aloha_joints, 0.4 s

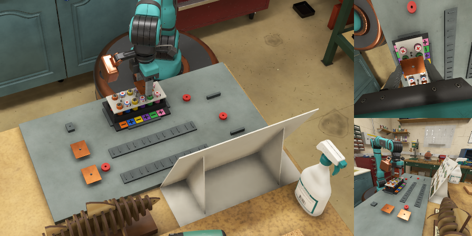R joints 21 -2 100 -1 82 58, 598 -204 123, 0 -1 -100, 98 19 0, 58. Base. Camera 1774 -478 1411, -61 20 -77, 26 96 5
[0.359, -0.039, 1.741, -0.009, 1.434, 1.020, 0.52, 0.000, 0.000, 0.000]

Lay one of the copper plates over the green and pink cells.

[0.324, -0.057, 1.773, -0.004, 1.423, 1.055, 0.49, 0.000, 0.000, 0.000]
